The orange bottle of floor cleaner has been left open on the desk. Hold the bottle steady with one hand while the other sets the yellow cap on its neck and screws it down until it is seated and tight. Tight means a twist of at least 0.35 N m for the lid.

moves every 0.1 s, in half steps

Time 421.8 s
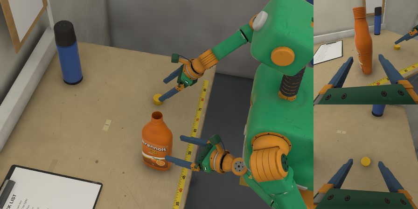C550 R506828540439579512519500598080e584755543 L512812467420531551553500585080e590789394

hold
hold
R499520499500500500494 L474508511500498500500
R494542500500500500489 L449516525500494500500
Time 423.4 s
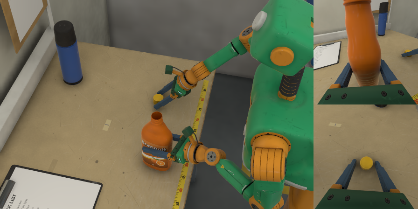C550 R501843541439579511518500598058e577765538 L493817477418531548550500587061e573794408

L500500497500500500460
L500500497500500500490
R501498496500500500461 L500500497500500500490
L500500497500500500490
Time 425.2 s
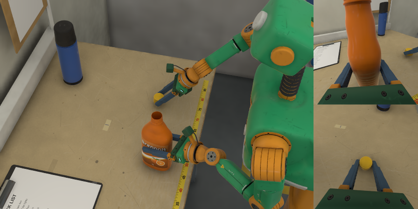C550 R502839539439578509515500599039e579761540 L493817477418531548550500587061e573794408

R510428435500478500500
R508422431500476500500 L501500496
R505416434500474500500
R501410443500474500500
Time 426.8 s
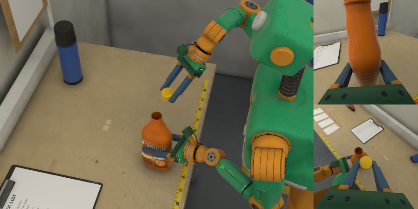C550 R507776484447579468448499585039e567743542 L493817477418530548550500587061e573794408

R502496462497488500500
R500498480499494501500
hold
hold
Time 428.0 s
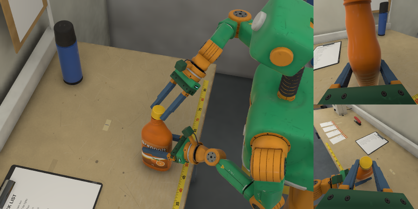C550 R500780472438565457443500582039e564750539 L493817477418531548550500587061e574794408

R497506491
R496508493504500493500
R497512494509500486500
R497518494510500482500
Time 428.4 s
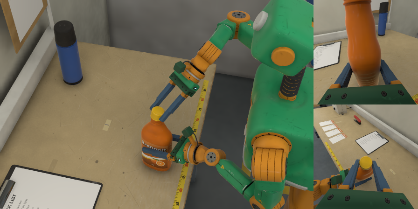C550 R499781471440568459443500582039e561749538 L493817477418531548550500586061e574794408

R497522494513500479500
R497530494512500483500
R497536494506500489500
R499536496
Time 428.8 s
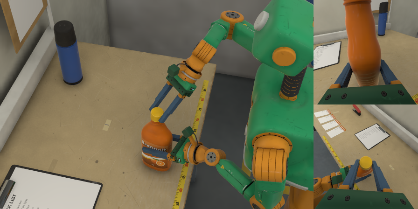C550 R499782471446576465443498582039e555747535 L493817477418531548550500586061e573794408

hold
R496502499500500500500 L496502499
hold
R494504497500500497500
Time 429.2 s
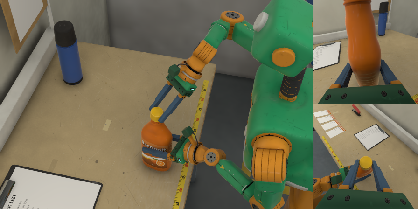C550 R499781471445576465443497582039e555747535 L493817477418531548550500586061e573794408

hold
hold
R500494500499500501500
R507486504497500503500
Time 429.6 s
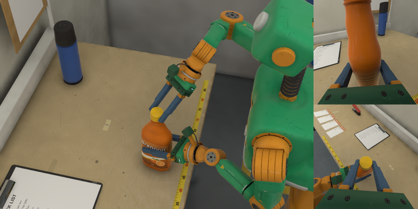C550 R499781471445576465443498582039e555747535 L493817477418531548550500587061e573794408

R525484520493498504500
R540486533491498506500
R539492529
R525498517499500501500
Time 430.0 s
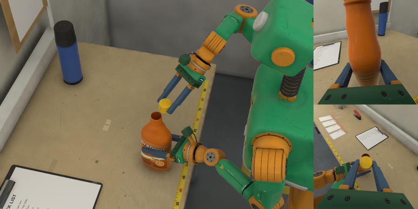C550 R506778477443572460443500582039e567746541 L493817477418531548550500586061e573794408

R511502506
hold
R501500499500500500500
hold
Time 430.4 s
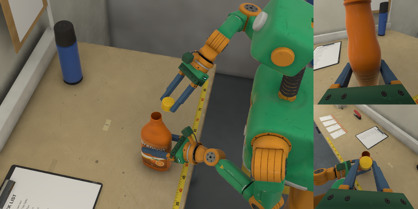C550 R507778478442571460443500582039e570745542 L493817477418531548550500586061e573794408

hold
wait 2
R499500499
R497502500
hold
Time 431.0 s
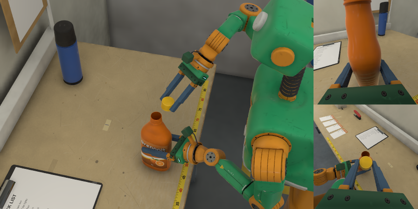C550 R507778479442571460443500582039e570745542 L493817477418531548550500587061e573794408

hold
hold
R489500488496500507500
R476500478488498514500
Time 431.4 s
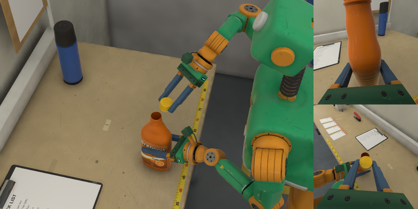C550 R505778477440568458443500582039e570746542 L493817477418531548550500587061e573794408

R472504474488498517500
R474506475490500515500
R478510483490502515500
R485512487491500514500
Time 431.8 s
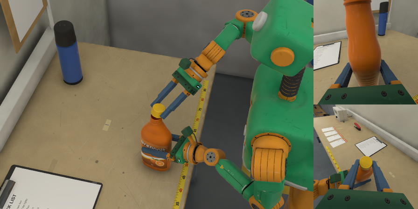C550 R500780473433557453443500582039e569751541 L493817477418531548550500587061e573794408

R493510490494500508500
R496506493499500501500
R496506496504500493500
R497508497510500487500
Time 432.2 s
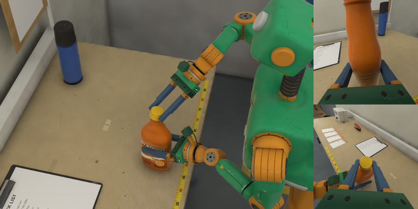C550 R499782472434559453443500582039e568752541 L493817477418531548550500587061e573794408

R497512497512500483500
R499514496513500482500
R499518496512502486500
R500520497507502490500
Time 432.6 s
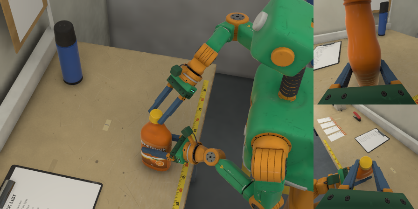C550 R498785472441570459443500582039e561751538 L493817477418531548550500587061e573794408

R500512497503500494500
hold
R499506499
hold
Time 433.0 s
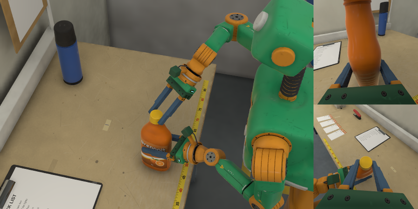C550 R499786472442571460443500582039e560751538 L493817477418531548550500587061e573794408

R499506499500500500518
hold
hold
hold
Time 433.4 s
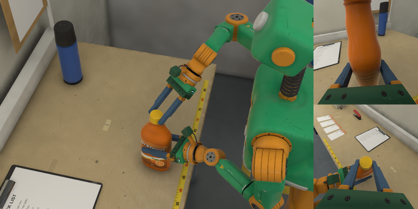C550 R499786472442571460443500582049e560751538 L493817477418531548550500587061e573794408

hold
R500502497
R501500499501500499500
R500500497509500489500
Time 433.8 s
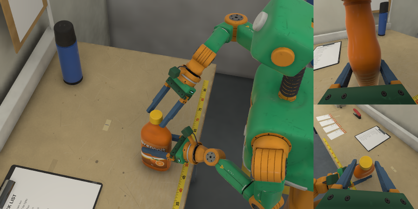C550 R498786472444573461443500582057e560751537 L493817477418531548550500587061e573794408

R501500496516500476500
R501502496520500472500
R501502499520500472500
R501502499519502473500
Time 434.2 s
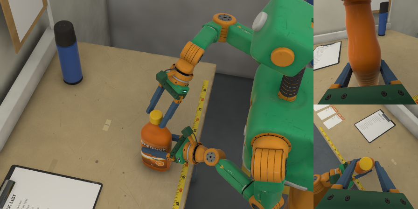C550 R498787472461588472443501582057e550746531 L493817477418531547550500587061e573794408

R503504497519502473500
R503504497519500473500
R501502499519500473500
R503502500519500473500
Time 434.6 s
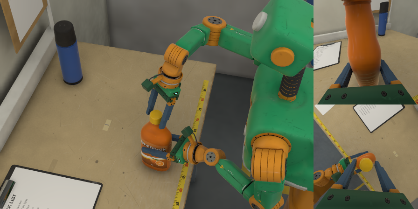C550 R499787472478596484443501582057e541741521 L493817477418531547550500587061e573794408

R504500499520500475500
R504500499520500475500
R503502500517508475500
R501500499509540483500
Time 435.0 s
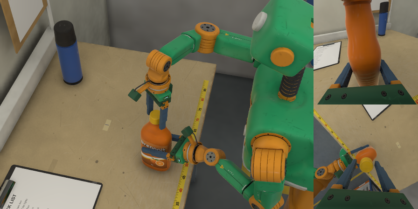C550 R499787472500600499448501586057e534737509 L493817477418531547550500587061e573794408

R501500499501574496500
R500500500500584503500
R500500500500574503500
R500500497499544501500
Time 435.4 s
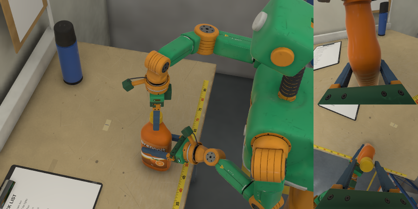C550 R499787472500600500502500600057e534737507 L493817477418531548550500587061e573794408

hold
R501500499
hold
hold
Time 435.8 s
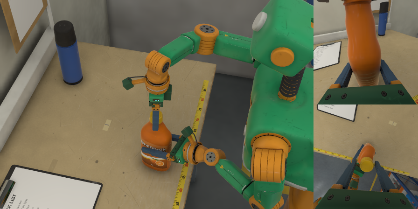C550 R499787472500600500504500600057e534737508 L493817477418531548550500587061e573794408

hold
R501500501501500499492
R503500503501500499460
R503500500500500500460
R501500499499500501461
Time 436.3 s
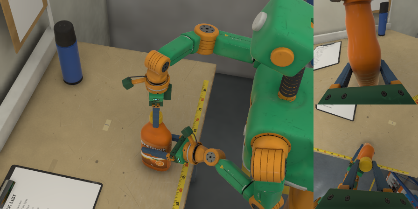C550 R499787473500600500504500600038e534737508 L493817477418531548550500587061e573794408

hold
R503500497500504500500
R503502497500528500500e500494500
R503504497499556501500
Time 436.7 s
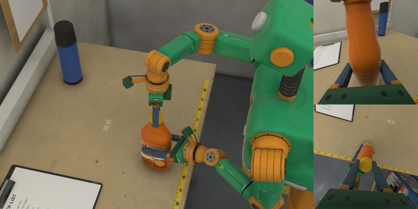C550 R499787473500600500513500599038e534737508 L493817477418531548550500587061e574794408

R501504499499580501500
R500504497497598500500
R500504497496608501500
R503504497497610503500e501500504
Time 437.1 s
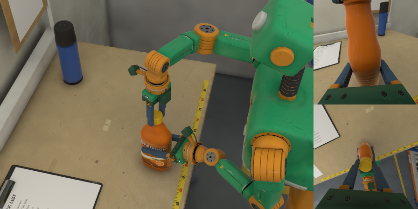C550 R499787473501600501567499575038e534737508 L493817477418531548550500587061e573794408

R500504497497608503500
R500504497496608501500
R500504497497610503500
R500504497497610503500
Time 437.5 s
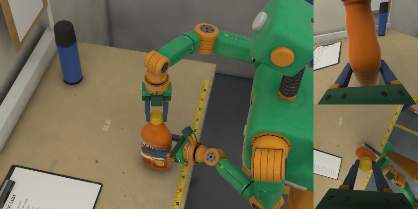C550 R499787473501600501600499502038e534737507 L493817477418531548550501587061e574794408

R500504497496608504500e503498509
R499504499496608504500
R499504499499610504500
R497504497499610504500
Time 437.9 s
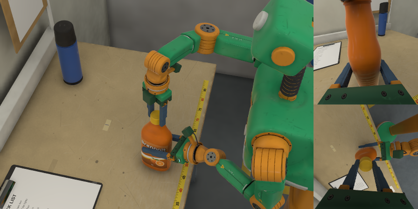C550 R500787473501600500561499421038e534736507 L493817477417530548550501587061e574794408

R499504499499608504500
R500504500499608504500
R500504500499610504500e500498503
R500504497500610503500
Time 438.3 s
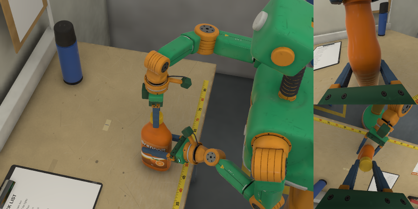C550 R499788473501600500483500401038e534737508 L493817477418531548550500587061e573794408

R500504497500608503500
R501504499500608503500
R500504500497608503500
R500504500497606503500e500498503
